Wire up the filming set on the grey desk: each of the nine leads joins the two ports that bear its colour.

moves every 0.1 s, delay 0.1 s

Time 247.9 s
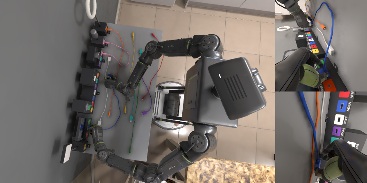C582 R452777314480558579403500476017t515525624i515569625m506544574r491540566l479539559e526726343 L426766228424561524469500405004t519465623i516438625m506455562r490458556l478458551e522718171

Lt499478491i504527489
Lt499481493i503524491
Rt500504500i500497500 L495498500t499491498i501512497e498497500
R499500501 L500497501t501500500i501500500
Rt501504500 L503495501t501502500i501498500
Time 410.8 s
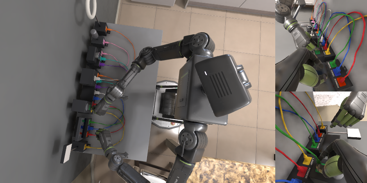C582 R435754259429570511483498401000t513537623i516559625m507544564r489542557l478542552e517730336 L443748221426565513486504401007t515469624i515437625m506457574r490460566l479461559e534697150

R497499502
R497499502t501508498i500493498r500501499
R498499502t501509497i501492497m500501499l501500499
Rt501511497i501490497 L501499501
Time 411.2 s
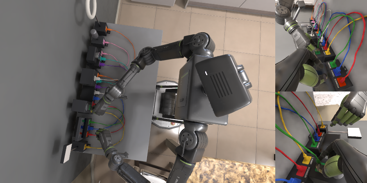C582 R434754259429570511483498401000t514537624i516559625m507544564r489543557l478542552e517729336 L443747221425565513486504401007t515469624i515437625m506457574r490460566l479461559e534697150

Rt501513496i502488497
Rt501514495i502487496r500500499
R501499501t501513495
R503498501t501512496i501488496
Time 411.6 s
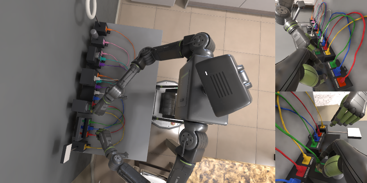C582 R434754259429570511483498401000t514538624i516558625m507545563r490543556l478542551e517729336 L443748221425565513486504401007t515469624i515437625m506457574r490460566l479461559e534697150

R504499502t502511496i502489496
R504499503t502507498i501493498
Rt502503499i501496499
Rm500499502r500500501l500500501
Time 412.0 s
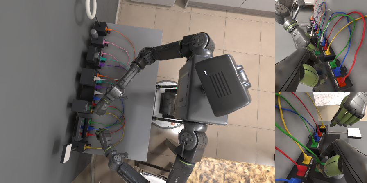C582 R435754259429570511483498401000t513537624i516559625m507545563r490543556l478542551e518730336 L443748221426565513486504401007t515469624i515437625m506457574r490460566l479461559e534696150

Rr500499502l500499502
Ri500496499m500499502r500499502
Rt501506498i500495498m500500502
Rt501507498i500494498m500500501
